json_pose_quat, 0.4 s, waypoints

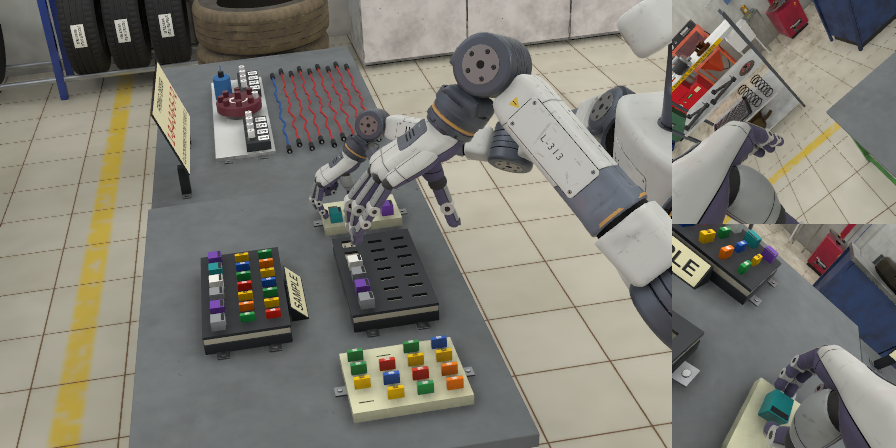R 601 -607 898, 0 0 -100, 99 11 0, 35, tips 15 21 124, 24 72 125, 6 71 125, -10 40 66, -22 39 60. L 501 303 1366, 0 0 -100, -100 0 0, 96, tips 15 12 123, 21 -106 124, 4 -106 125, -13 -107 122, -28 -104 102. Base. Camera 563 1287 1922, 2 -87 -49, -100 2 -8
{"right": {"position": [0.601, -0.607, 0.898], "rotation": [0.000, -0.666, -0.746, 0.000], "gripper": 0.035, "thumb": [0.015, 0.021, 0.124], "index": [0.024, 0.072, 0.125], "middle": [0.006, 0.071, 0.125], "ring": [-0.010, 0.040, 0.066], "little": [-0.022, 0.039, 0.060]}, "left": {"position": [0.501, 0.303, 1.366], "rotation": [0.000, 0.707, -0.707, 0.000], "gripper": 0.096, "thumb": [0.015, 0.012, 0.123], "index": [0.021, -0.106, 0.124], "middle": [0.004, -0.106, 0.125], "ring": [-0.013, -0.107, 0.122], "little": [-0.028, -0.104, 0.102]}, "base": [0.000, 0.000, 0.000]}

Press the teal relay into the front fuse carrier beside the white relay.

{"right": {"rotation": [-0.001, -0.666, -0.746, 0.000], "gripper": 0.022, "thumb": [0.015, 0.026, 0.124], "index": [0.024, 0.065, 0.125], "middle": [0.006, 0.062, 0.125], "ring": [-0.010, 0.041, 0.065], "little": [-0.021, 0.040, 0.059]}}
